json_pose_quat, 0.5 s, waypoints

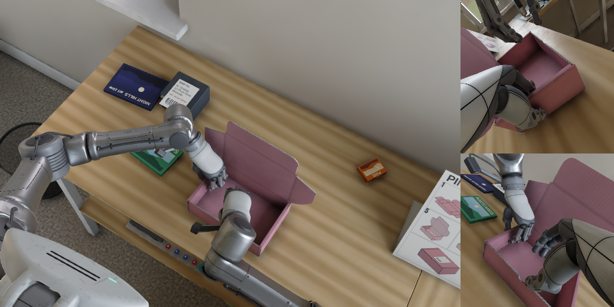R 503 5 128, 6 19 -98, 96 27 11, 46, tips 13 20 134, 25 81 136, 6 82 135, -11 82 131. L 588 120 37, 0 0 -100, 10 99 0, 3, tips 17 -42 133, 26 -61 135, 6 -61 135, -12 -60 131. Base. Camera 57 -236 1323, 44 24 -87, 52 -86 3
{"right": {"position": [0.503, 0.005, 0.128], "rotation": [0.033, -0.596, -0.797, -0.093], "gripper": 0.046, "thumb": [0.013, 0.020, 0.134], "index": [0.025, 0.081, 0.136], "middle": [0.006, 0.082, 0.135], "ring": [-0.011, 0.082, 0.131]}, "left": {"position": [0.588, 0.120, 0.037], "rotation": [0.000, -0.051, -0.999, 0.002], "gripper": 0.003, "thumb": [0.017, -0.042, 0.133], "index": [0.026, -0.061, 0.135], "middle": [0.006, -0.061, 0.135], "ring": [-0.012, -0.060, 0.131]}, "base": [0.000, 0.000, 0.000]}

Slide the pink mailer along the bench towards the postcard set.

{"right": {"position": [0.508, -0.002, 0.130], "rotation": [0.047, -0.603, -0.792, -0.082], "gripper": 0.045, "thumb": [0.013, 0.019, 0.134]}, "left": {"position": [0.577, 0.165, 0.036], "rotation": [0.002, -0.003, -1.000, 0.002], "gripper": 0.000, "thumb": [0.022, -0.079, 0.112], "index": [0.021, -0.038, 0.124], "middle": [0.006, -0.049, 0.129], "ring": [-0.011, -0.056, 0.129]}}
